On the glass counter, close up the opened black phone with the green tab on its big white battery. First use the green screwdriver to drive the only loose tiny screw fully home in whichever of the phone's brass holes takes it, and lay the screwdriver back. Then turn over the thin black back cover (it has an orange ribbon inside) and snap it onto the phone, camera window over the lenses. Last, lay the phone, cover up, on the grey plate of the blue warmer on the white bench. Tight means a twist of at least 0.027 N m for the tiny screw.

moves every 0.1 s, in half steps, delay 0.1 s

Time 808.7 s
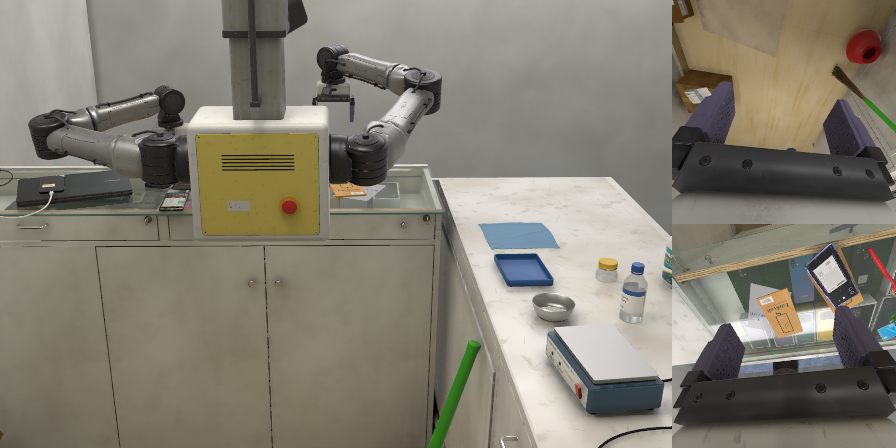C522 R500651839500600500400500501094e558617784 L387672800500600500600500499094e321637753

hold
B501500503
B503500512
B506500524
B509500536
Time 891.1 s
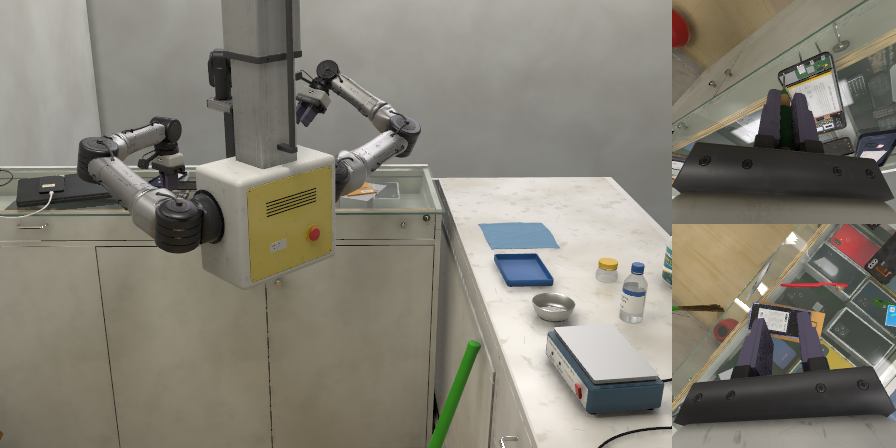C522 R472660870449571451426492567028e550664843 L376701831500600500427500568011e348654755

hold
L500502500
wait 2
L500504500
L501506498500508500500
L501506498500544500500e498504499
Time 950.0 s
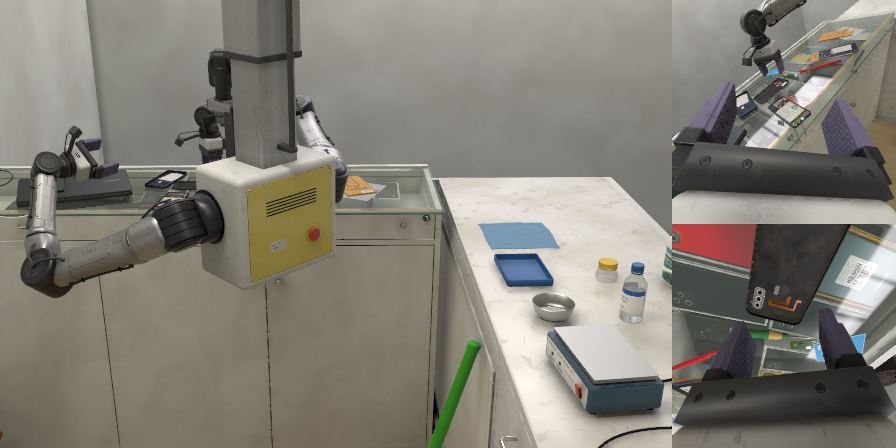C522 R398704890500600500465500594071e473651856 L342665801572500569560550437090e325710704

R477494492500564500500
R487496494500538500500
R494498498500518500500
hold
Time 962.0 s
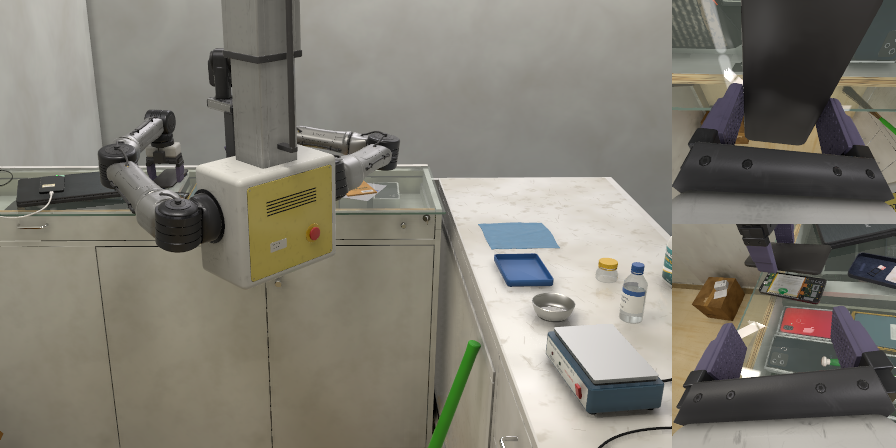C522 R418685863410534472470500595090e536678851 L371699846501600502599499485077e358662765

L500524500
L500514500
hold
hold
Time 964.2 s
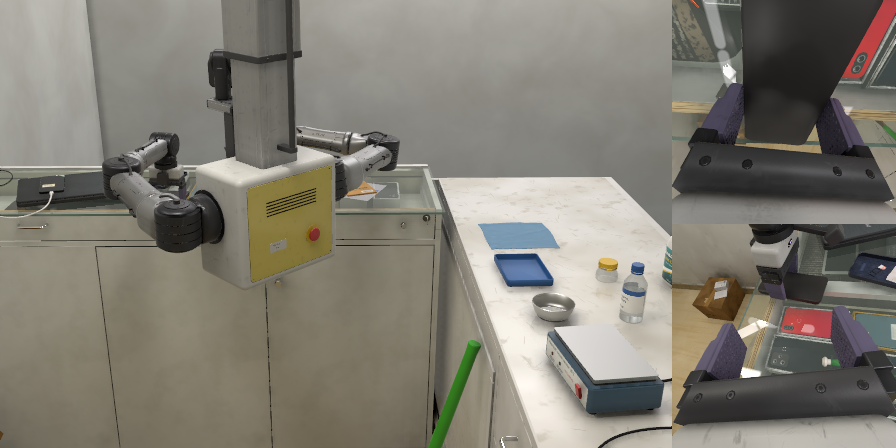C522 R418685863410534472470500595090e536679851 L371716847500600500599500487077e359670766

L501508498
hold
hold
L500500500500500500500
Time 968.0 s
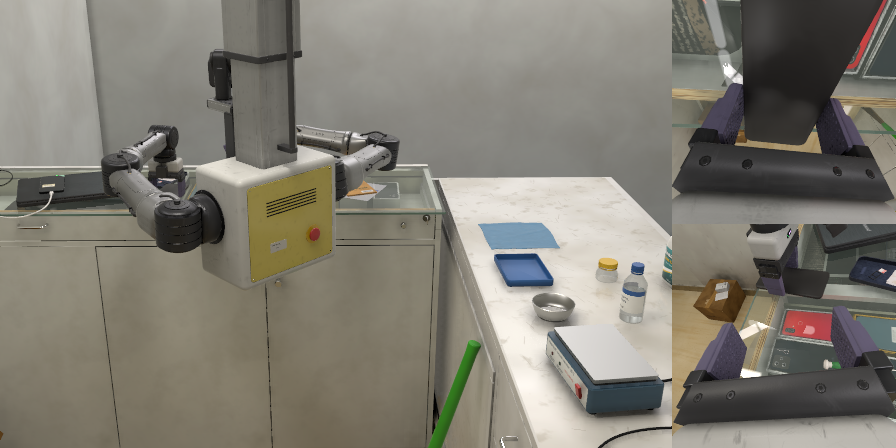C522 R416682862410532471469500595090e535678852 L371708845500600500599500486077e357666764

R486466484498496506500 L462454440500508500500
R484466483498496506500 L449456420500510500500
R484466483497496505500e483488508 L445458411500512500500
R485464486497498505500 L442456408500514500500
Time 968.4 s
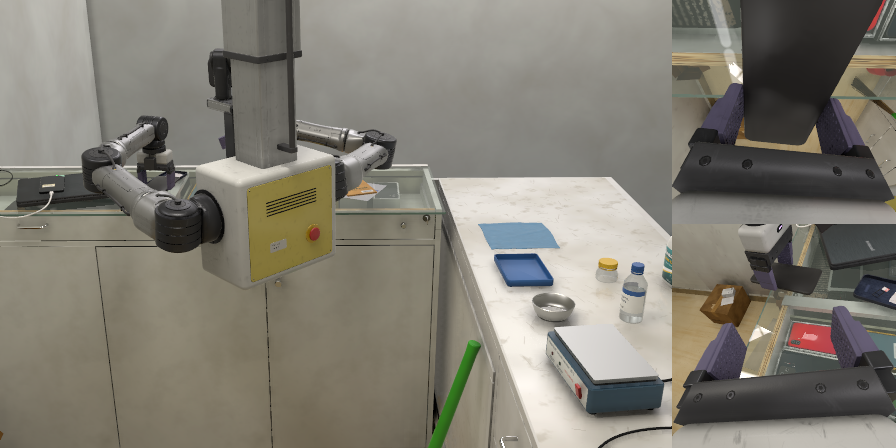C522 R413675859410529468466500594090e532677853 L362699832500600500598500480077e342660751

R485464486498498506500 L444458408501512498500
R486466484498496506500 L444456408499512498500e442478414
R484466483498496506500 L443458406498512499500e448476409
R483464485498496506500 L441458405498514499500
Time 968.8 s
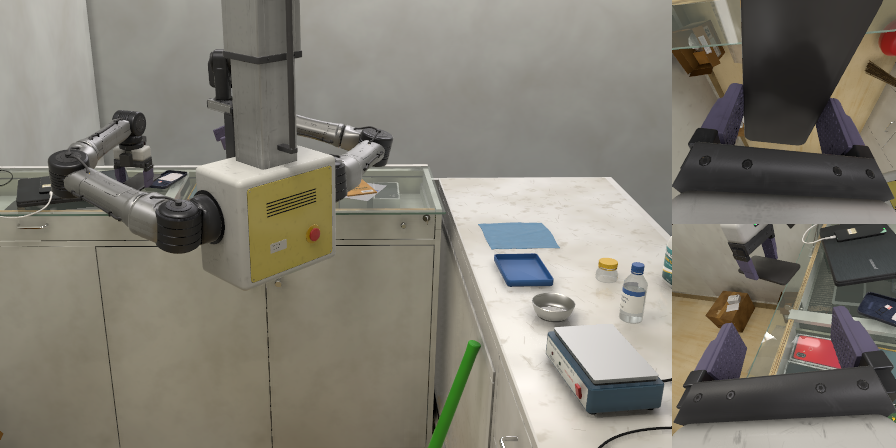C522 R410668855410525465464500593090e529675855 L351690814500600500596500472077e330656733

R485464486498496506500 L442458408500514500500
R485466486497496505500 L442458408500514500500
R486466484497498505500 L442458408500512500500
R486466484498498506500 L444460410498512499500e480474412
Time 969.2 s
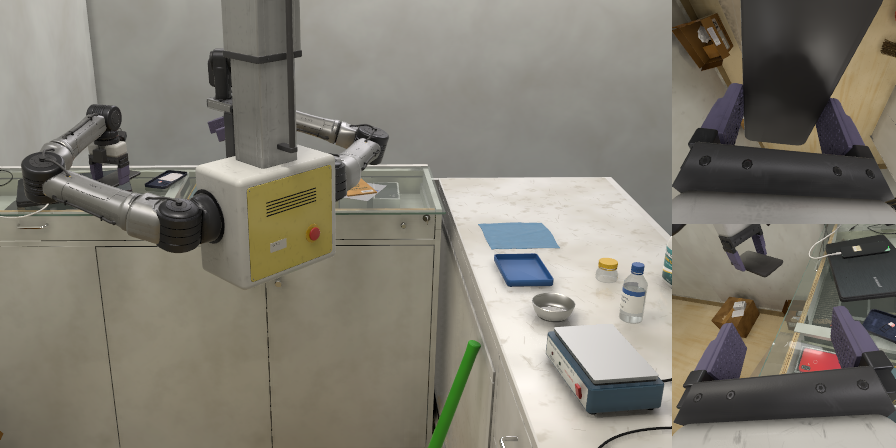C522 R407661853410521463462500593090e527674856 L340683797500600501593500464077e323655719

R487468486498498506500 L450462418498512499500e488464414
R490476491 L461470436500508500500e493474434
R493484494499498502500 L474478458500506500500
L489490480
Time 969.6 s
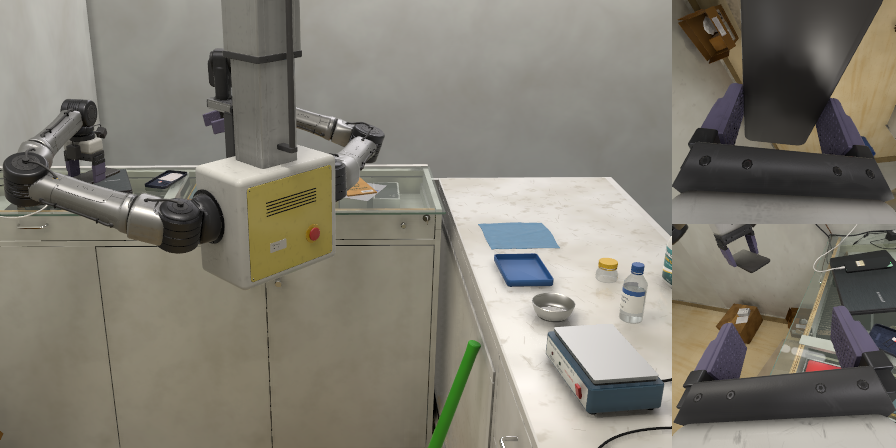C522 R404655850409518462461500592090e523672857 L329675780500600500590500456077e320650701

hold
L500500500
R500500500
hold
B500500499
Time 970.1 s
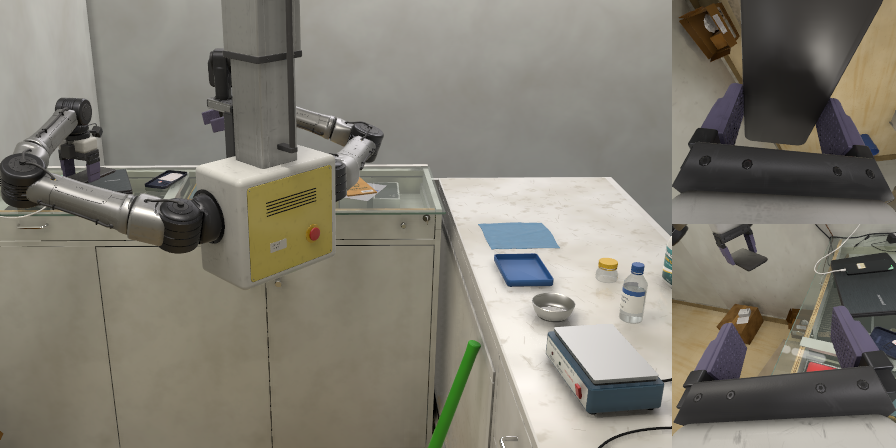C522 R404654849410518461460500592090e523672857 L328674778500600500589500455077e320650700

B500500497
B499500495
B499500493
R500500500 L500498500 B499501491
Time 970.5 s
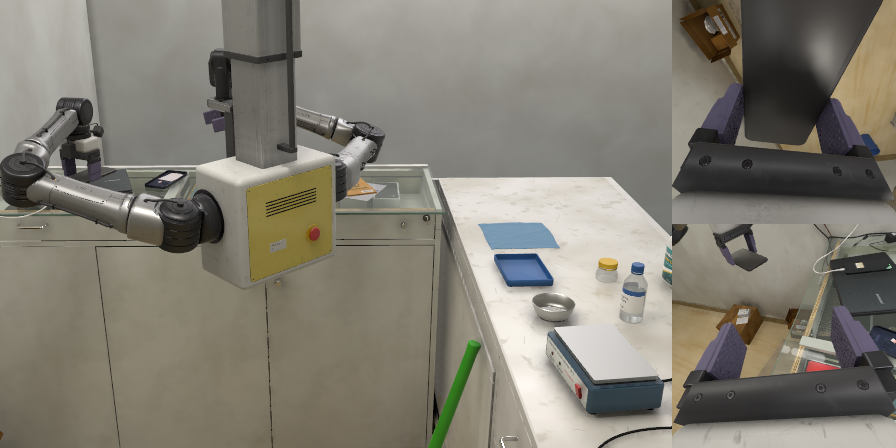C522 R406654850409518462462500592090e525672856 L329674779500600500589500454077e319650701

B500501489
B499501488
B499501486
B498501485
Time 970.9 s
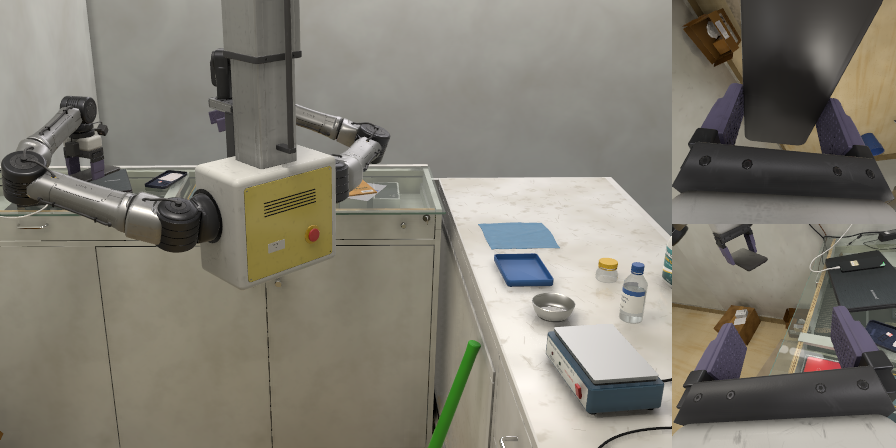C522 R410654851408518465465500594090e529672853 L331674783500600500587500451077e319650706

B498501484
B498502483
B499502482
B498501482
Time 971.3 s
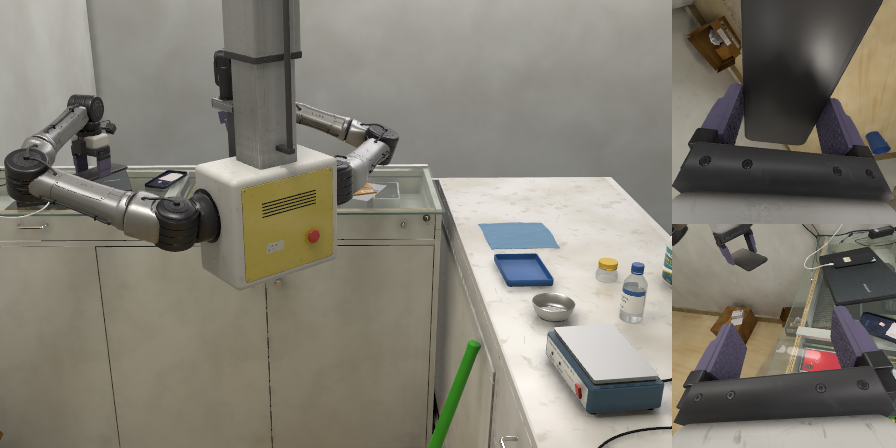C522 R417654852406517470469500595090e536672848 L334674789500600500585500447077e318650712

B498501482
B498502482
B498502482
B497502483
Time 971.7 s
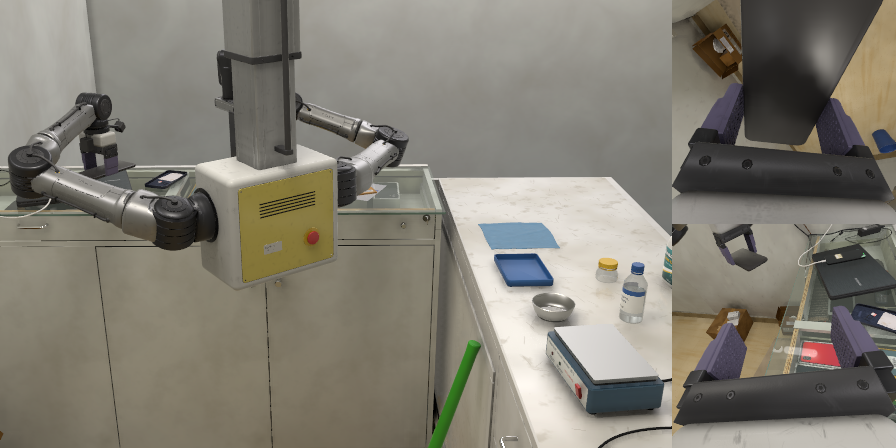C522 R424654853405517475474500597090e542672843 L338674794500600500582500442077e318650718

B497502484
B498502485
B498501486
B498501487
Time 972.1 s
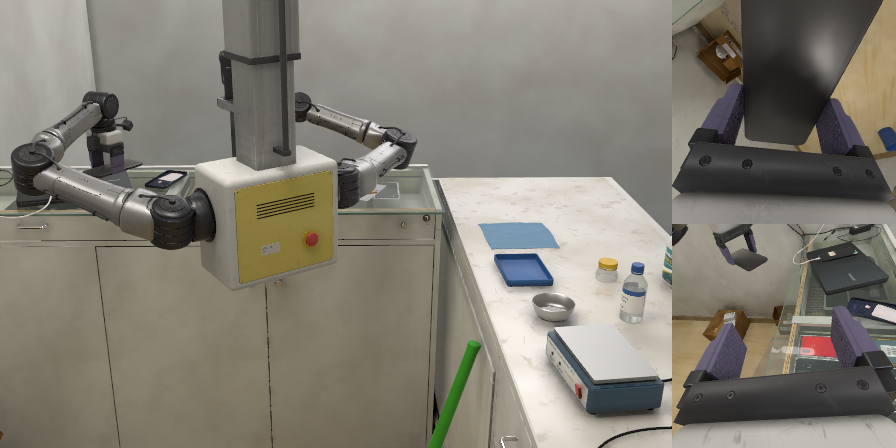C522 R430654854404518479478500598090e547672839 L341674797500600500579500439077e318650722

B499501489
B499501491
B499500493
B499500495
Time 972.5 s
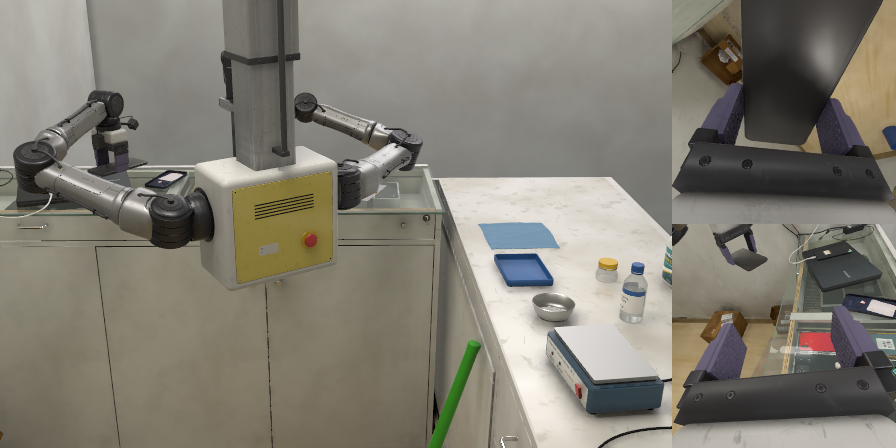C522 R434654854403517482481500598090e551672835 L344674801500600500577500437077e319650726

hold
B500501499
B499501498
B499500496
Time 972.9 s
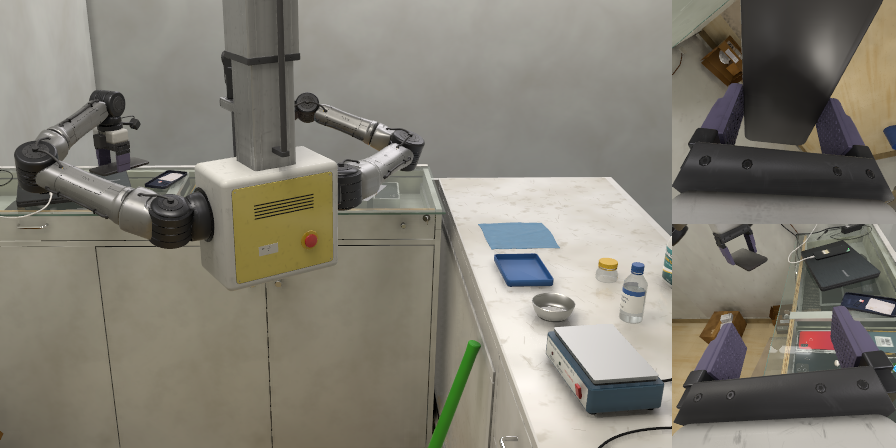C522 R435654854403518482482500598090e552672835 L344674801500600500577500436077e319650727

B499500494
B499501491
B498502489
B497501487
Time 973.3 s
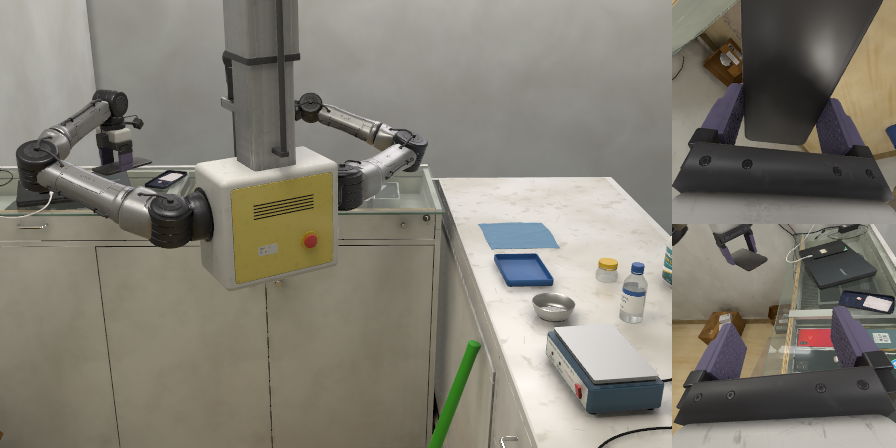C522 R438654854403517485484500599090e555672831 L346674803500600500575500434077e319650730

B497501486
B497502484
B497502483
B496502483
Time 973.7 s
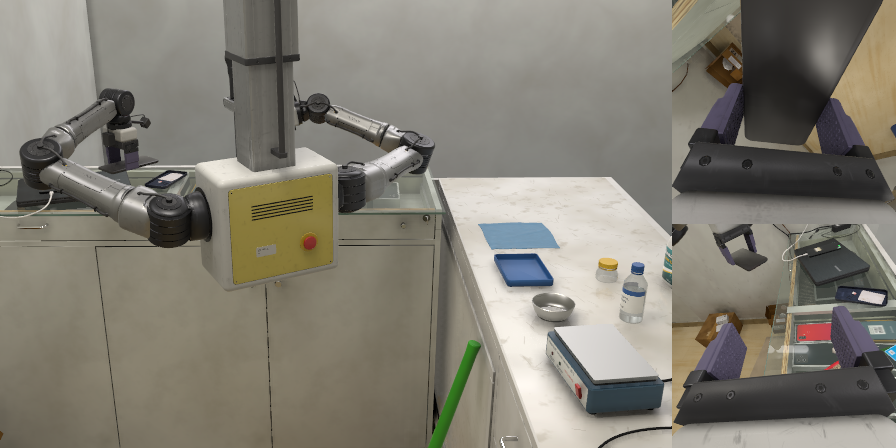C522 R444654853402517489489500599090e560672825 L351674807500600500572500431077e320650734

B496502482
B496502482
B497502482
B496502483
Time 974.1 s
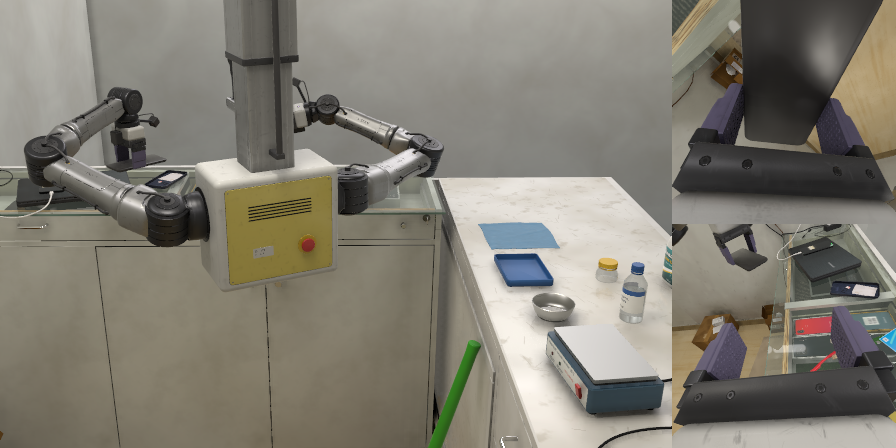C522 R452654852402518494494500600090e565672818 L356674810500600500569500427077e321650740

B496501484
B496501486
B497502487
B498502489
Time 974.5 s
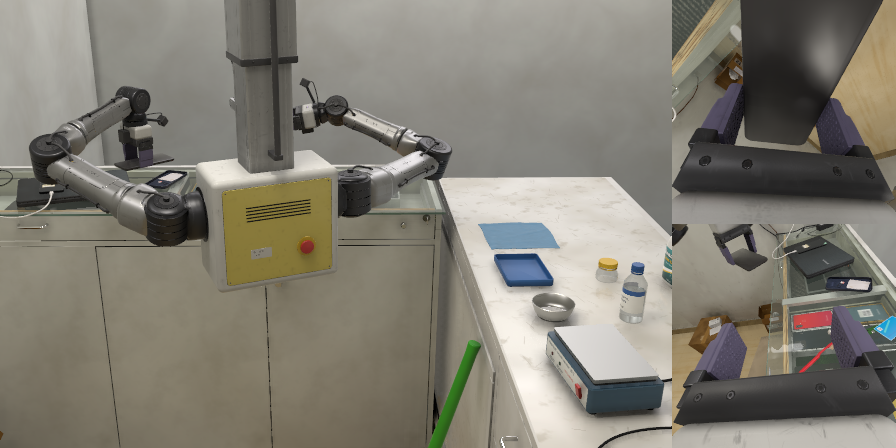C522 R457654850402518498498500600090e569672813 L360674813500600500566500425077e322650743

B498501491
B498500493
B499500495
hold
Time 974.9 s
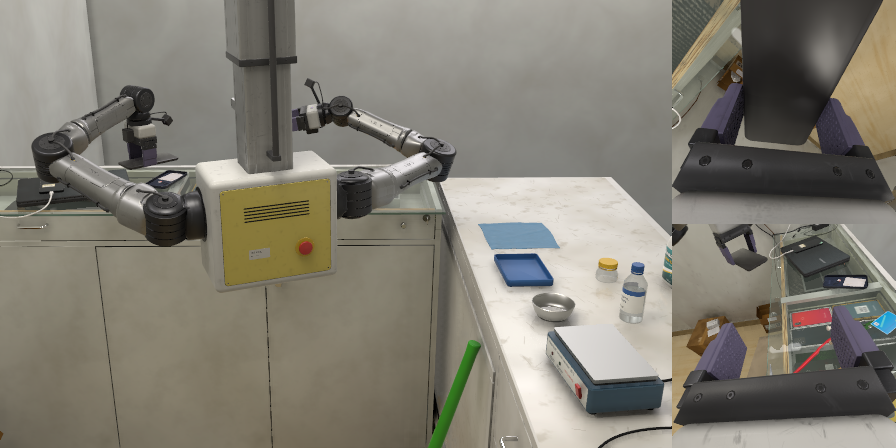C522 R461654849402518500500500600090e572672809 L362674814500600500564500423077e323650746

B500500499
B499500497
B498501494
B497501492
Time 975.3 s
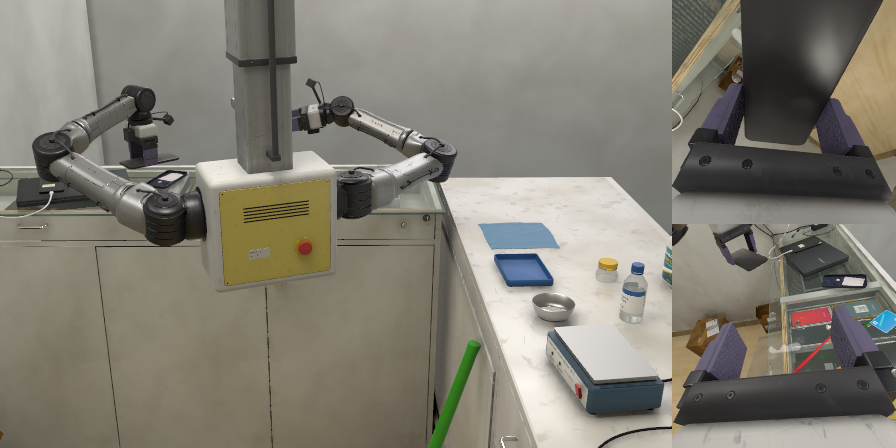C522 R462654849402518501501500600090e573672808 L363674815500600500563500423077e324650747

B497501490
B497501487
B496501485
B496501484
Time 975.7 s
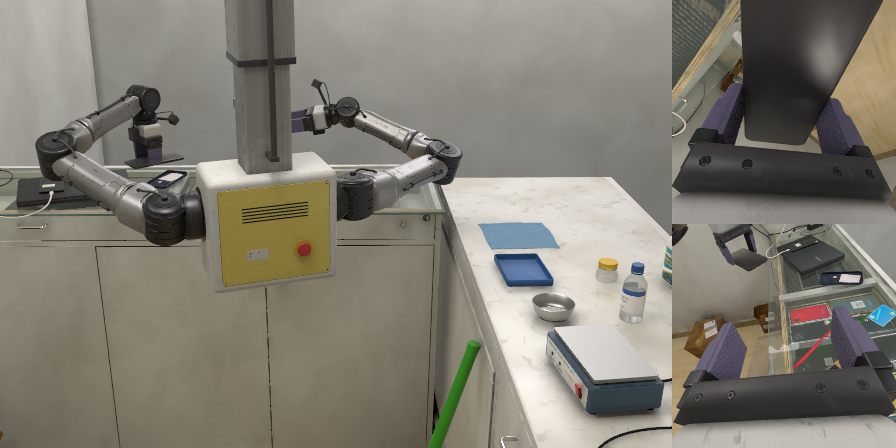C522 R467654848402517505505500600090e577672802 L367674817500600500561500420077e325650750

B495502483
B495502483
B495502482
B495501483
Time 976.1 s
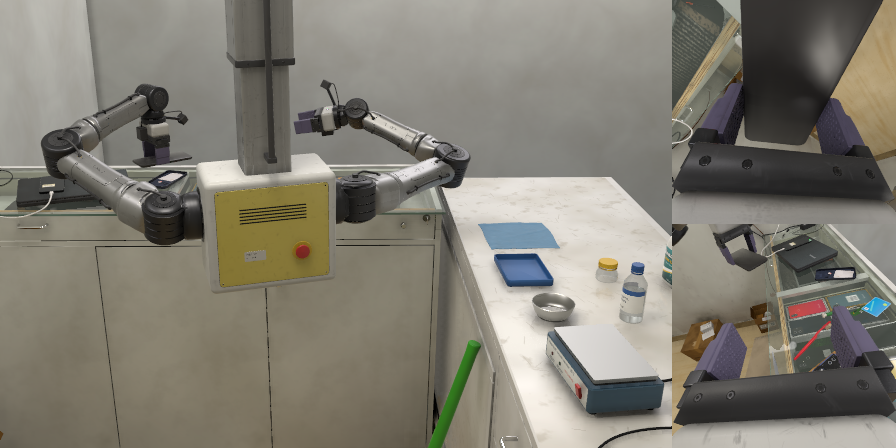C522 R474654845402518510510500600090e581672794 L372674819500600500557500418077e327650755

B495501483
B495501484
B495501485
B495501487
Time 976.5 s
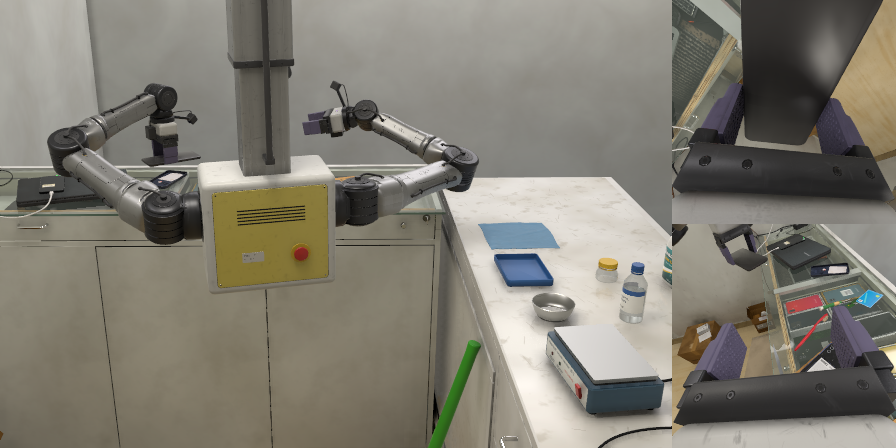C522 R480654842403518514514500599090e584672788 L377674821500600500553500415077e329650758

B496501489
B497501491
B498501493
hold
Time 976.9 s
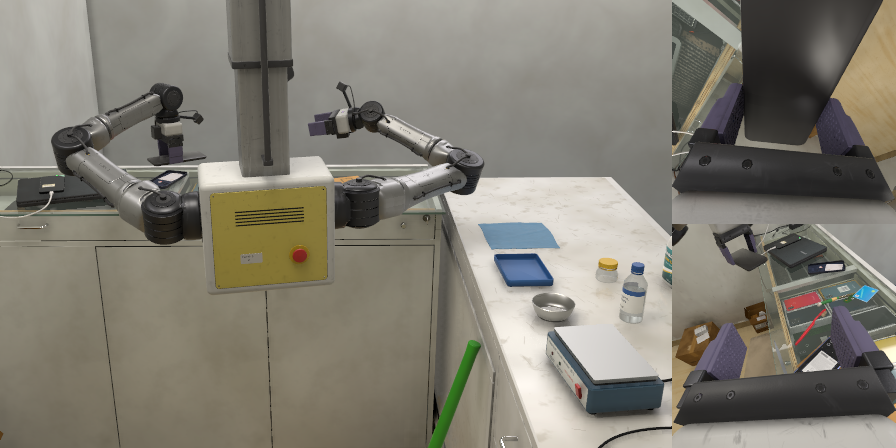C522 R484654840403518517517500599090e587672781 L381674822500600500550500414077e331650761

B500500498
B500500498
B499500496
B497500493
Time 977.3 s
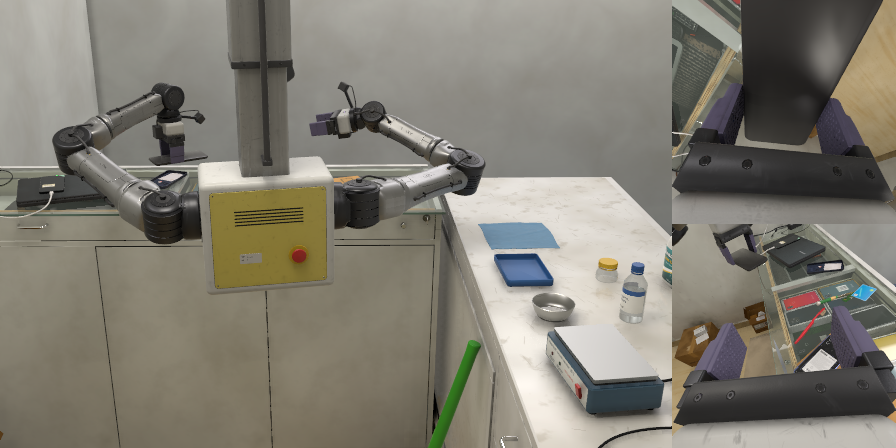C522 R485654839403517518518500598090e588672780 L382674822500600500550500413077e332650762

B496501491
B496501488
B496500487
B495501485
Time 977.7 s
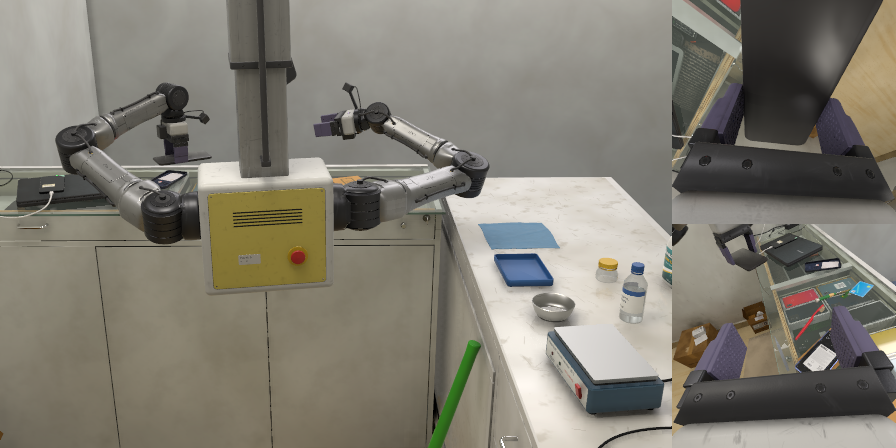C522 R489654837404517520520500598090e590672776 L385674822500600500547500412077e333650763

B494501484
B494501482
B494501482
B493501482
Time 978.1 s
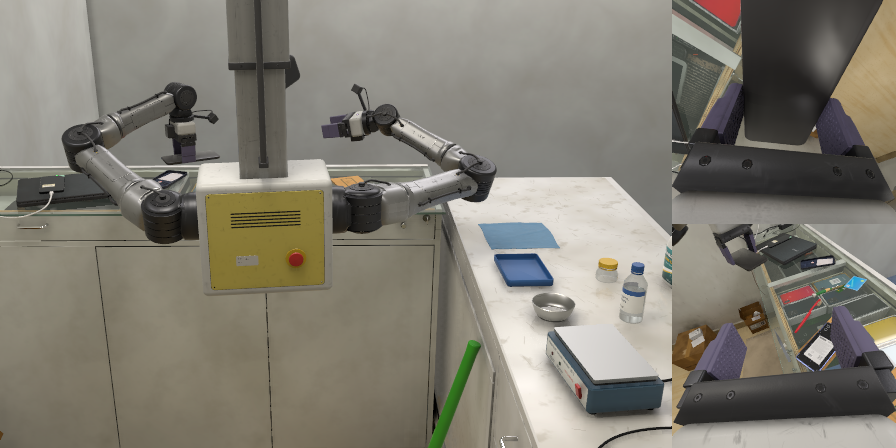C522 R496654833405518525526500597090e594672765 L392674824500600500542500409077e337650768

B493500483
B494500484
B495500485
B495501487
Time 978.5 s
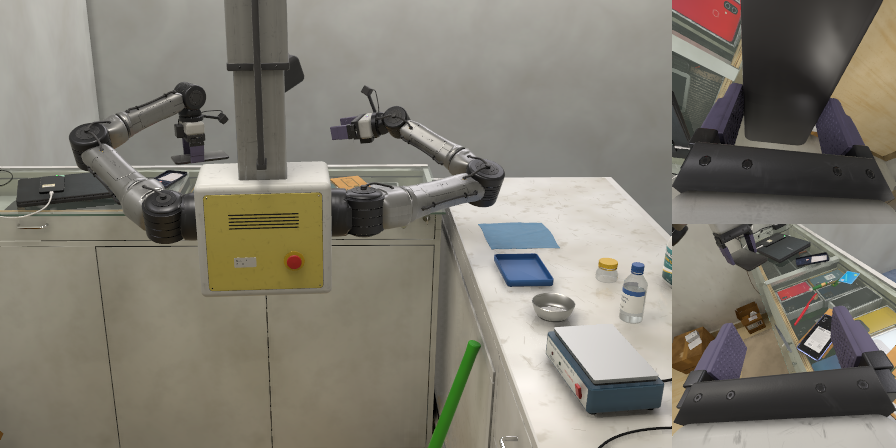C522 R503654828406518530530500595090e597672756 L398674824500600500538500408077e341650771

B496501488
B496500491
B497499493
B498500496
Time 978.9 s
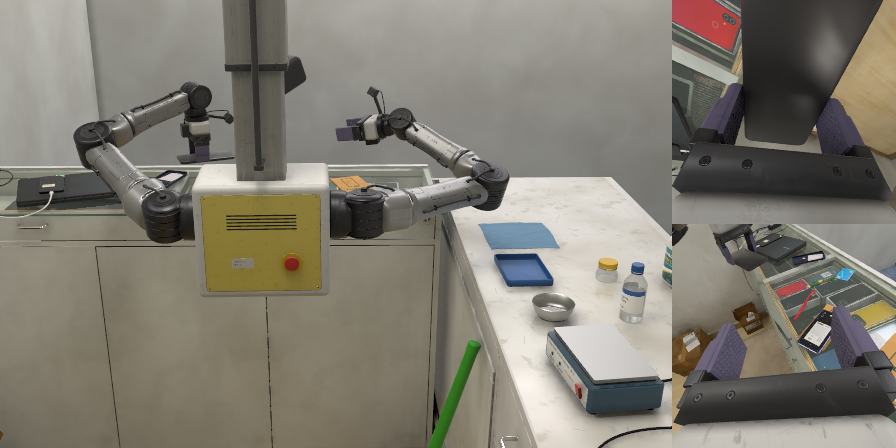C522 R506654825407518532533500594090e599672750 L402674824500600500536500407077e343650772

hold
B500500498
B499500496
B497500493
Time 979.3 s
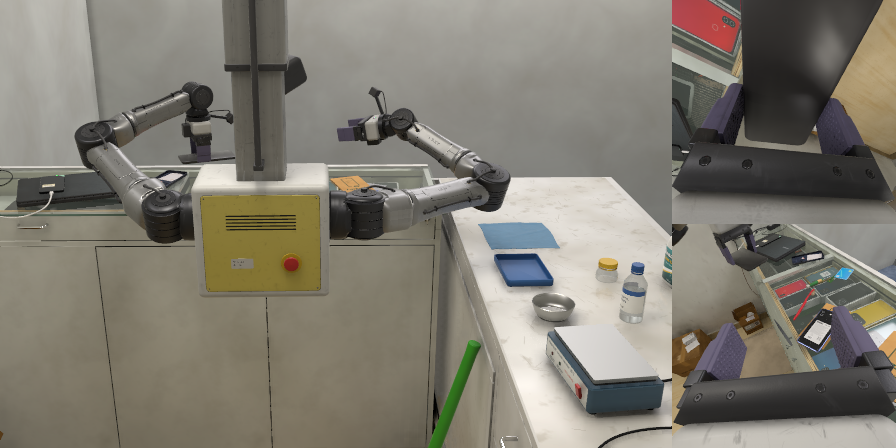C522 R507654825407517533534500594090e599672750 L402674824500600500535500406077e343650773

B496500491
B495500488
B495500486
B494500485
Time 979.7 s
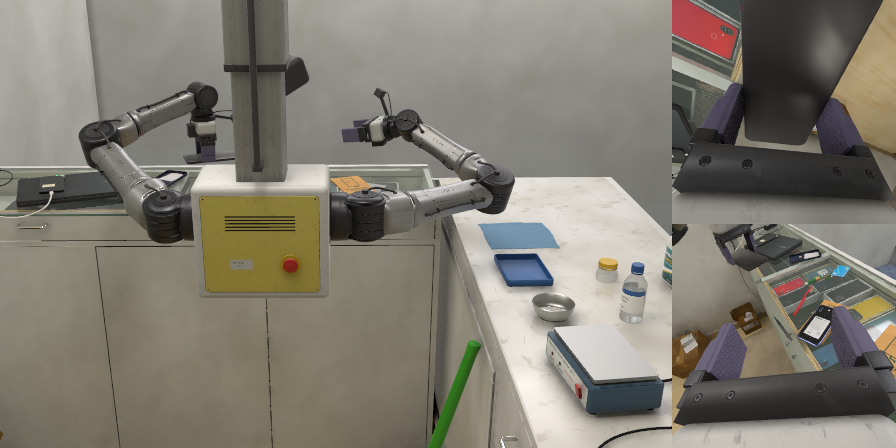C522 R511654822408517536536500593090e600672745 L406674824500600500532500405077e345650774

B493500484
B493500483
B493500482
B493499482
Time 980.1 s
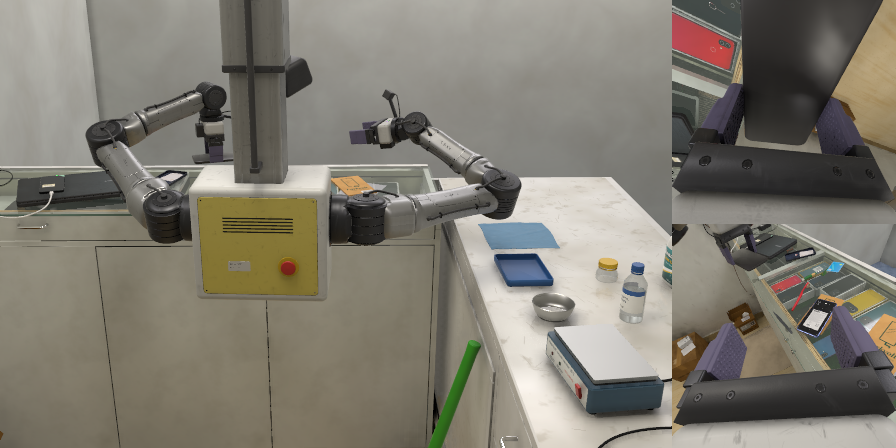C522 R518654815410518541541500591090e603672733 L414674824500600500527500404077e350650777

B493499483
B493500484
B494500486
B495499488
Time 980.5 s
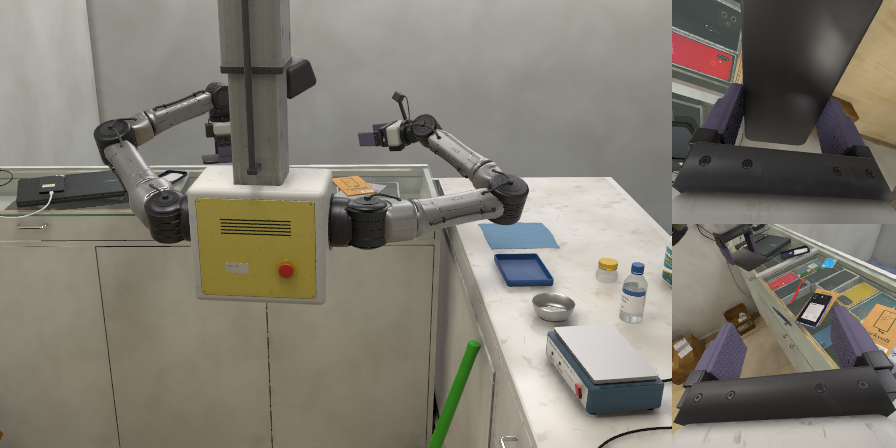C522 R524654810412517545545500589090e605672723 L420674823500600500523500403077e355650779

B496499489
B496500491
B497500494
hold
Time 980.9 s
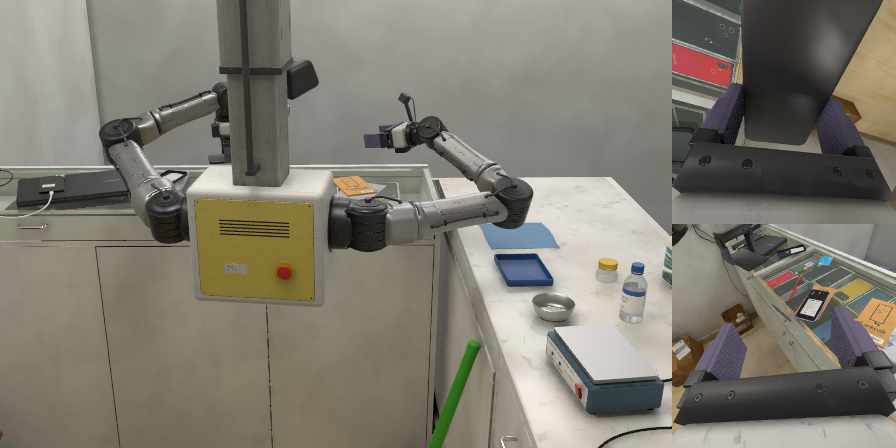C522 R527654806413518547548500588090e606672718 L424674822500600500520500402077e357650780

B499500498
B498500494
B495499488
B492498481
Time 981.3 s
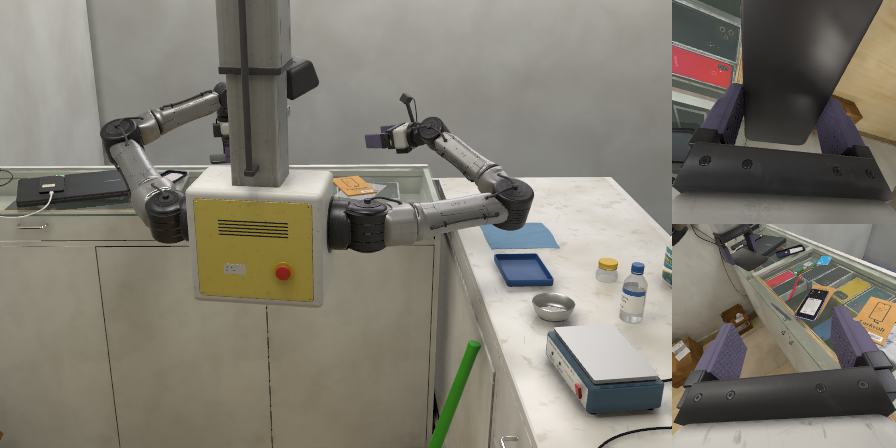C522 R528654805414517548549500587090e606672716 L425674822500600500519500402077e358650781

B489498474
B486498468
B484497463
B481496457
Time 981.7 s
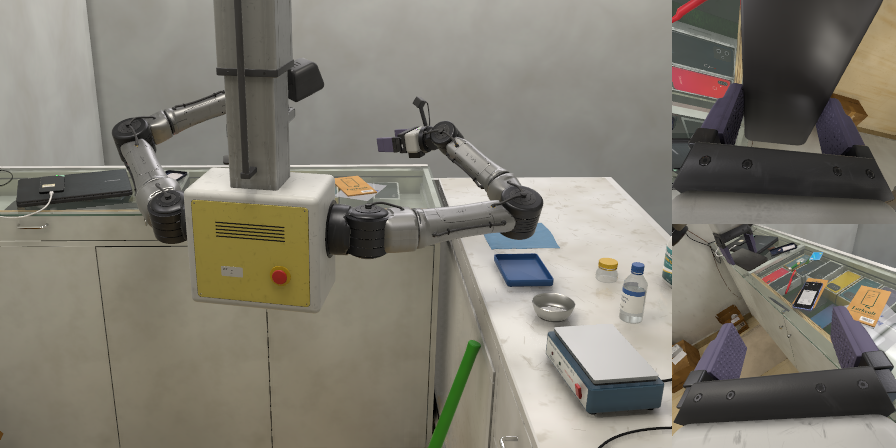C522 R539654792419517556557500582090e609672696 L438674819500600500510500400077e368650784

B478495451
B476493446
B474491441
B472490436
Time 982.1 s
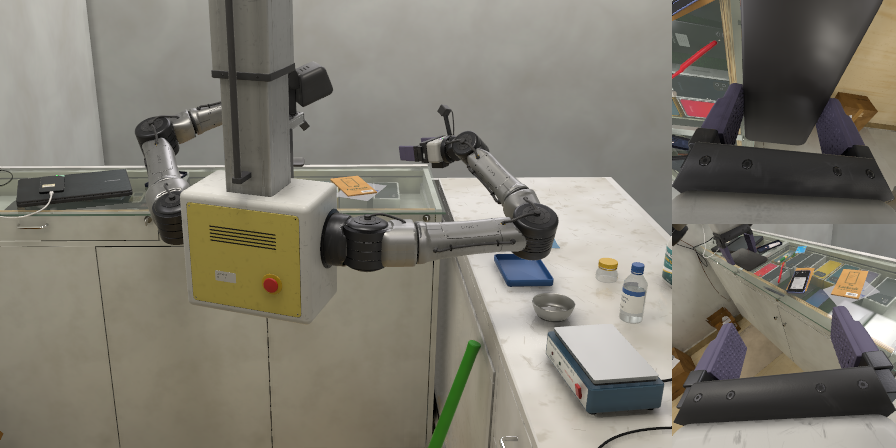C522 R556654769428517567569500573090e610672663 L460674810500600500495500400077e385650787

B470488432
B469485428
B469483424
B468481420
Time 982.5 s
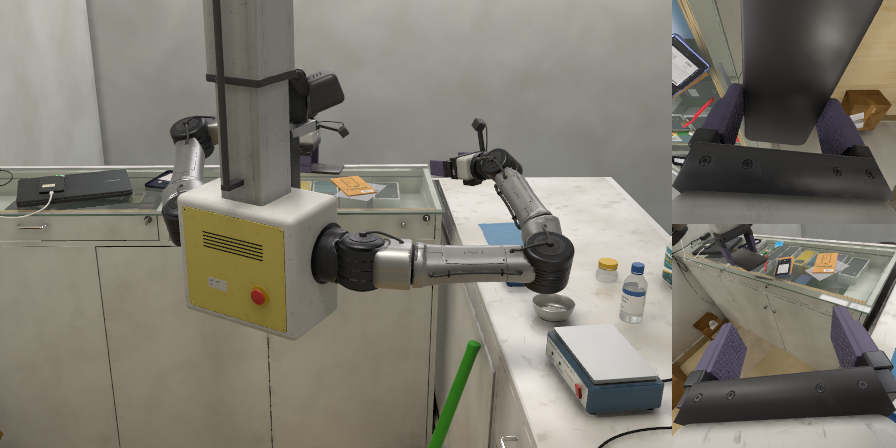C522 R572654738441517579580500560090e608672630 L485674796500600500477500403077e404650786

B468478418
B468475415
B470473414
B472472412
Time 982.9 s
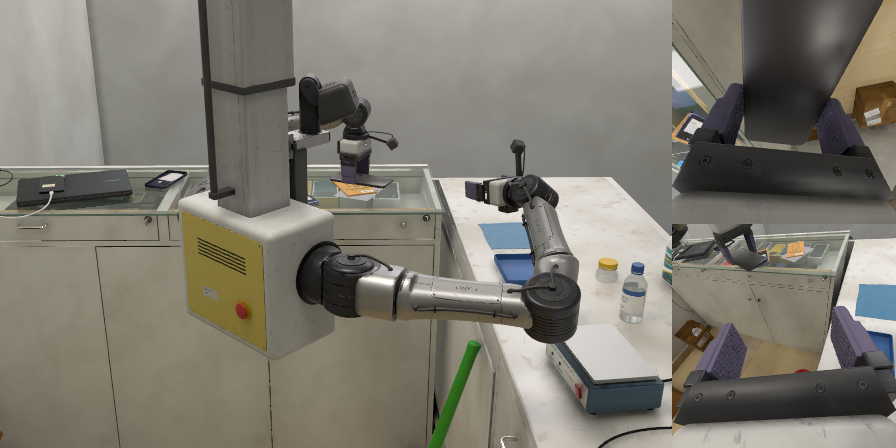C522 R591654686465518592593500536090e593672567 L522674765500600500452500413077e445650776

B474470411
B475469410
B478468410
B481468410
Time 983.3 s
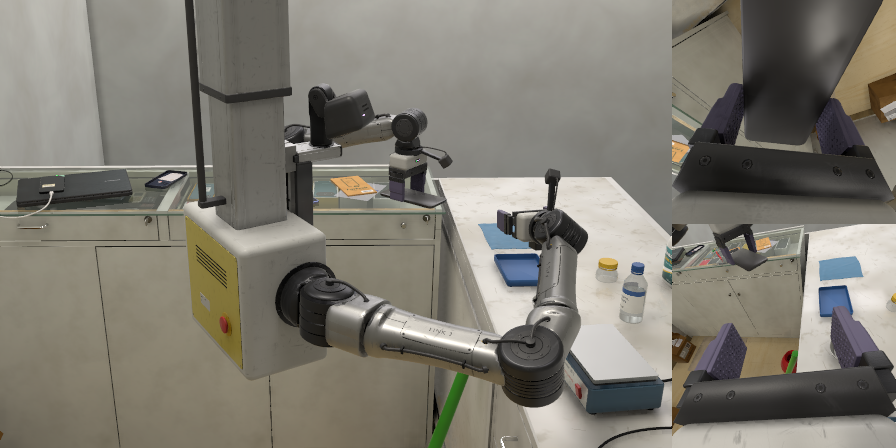C522 R599654634490518598599500511090e571672518 L553674728500600500431500428077e481650759

B485469411
B487470413
B490471414
B492472416
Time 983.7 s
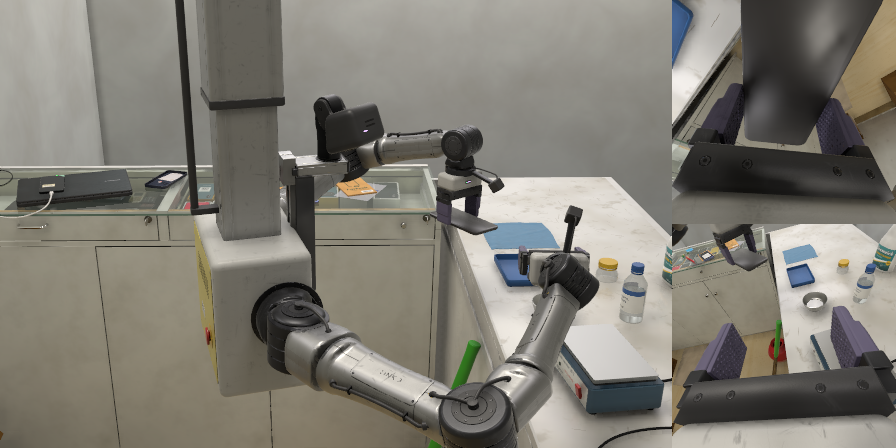C522 R597654584515517597599500485090e541672480 L577674687500600500415500448077e515650735

B495475419
B497477422
B498479426
B499482429
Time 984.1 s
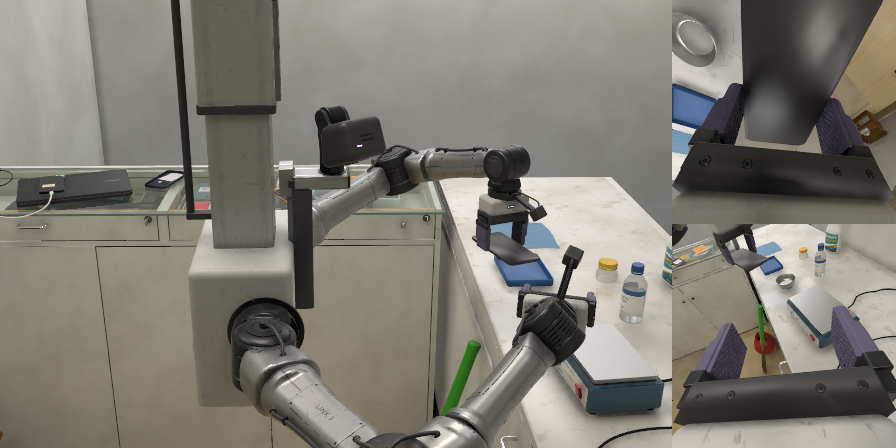C522 R589654543536517592593500463090e511672454 L592674648500600500405500468077e543650709

B500484433
B501487438
B502489443
B502491448
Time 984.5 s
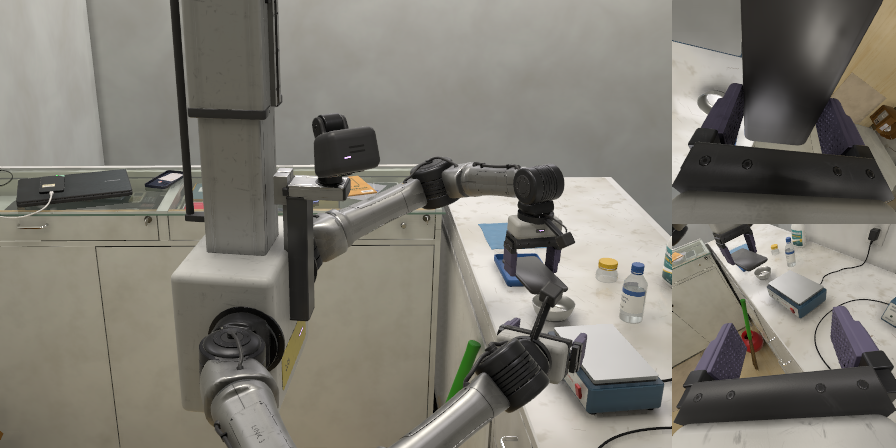C522 R577654515552518583585500447090e484672441 L599674617500600500401500486077e562650686

B501492453
B501493459
B501495465
B501497471
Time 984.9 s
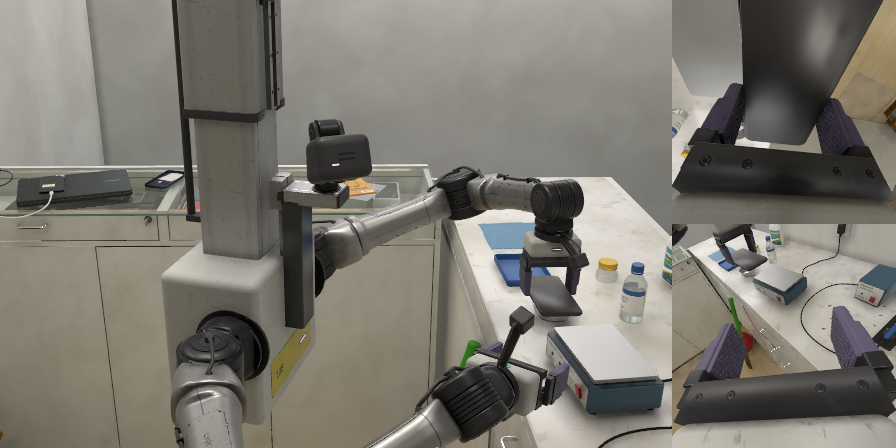C522 R568654499561518577578500438090e469672437 L601674598500600500400500497077e570650673

B501498477
B501498483
B500499490
hold
